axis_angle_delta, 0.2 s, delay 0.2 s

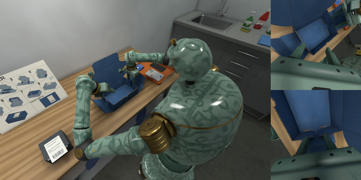R 529 -58 888, 1 0 -100, 100 -2 1, 50. L 504 176 967, 12 -57 -81, -72 -61 33, 70. Base. Camera 30 428 1551, 46 -49 -74, -72 -69 1

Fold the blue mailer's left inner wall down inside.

right position: 0.0 0.0 -1.0; rotation: -0.34 0.94 0.04 0.6; gripper: 5.1
left position: 2.2 7.7 0.4; rotation: -0.40 0.29 0.87 16.9
base: 0.0 0.0 0.0
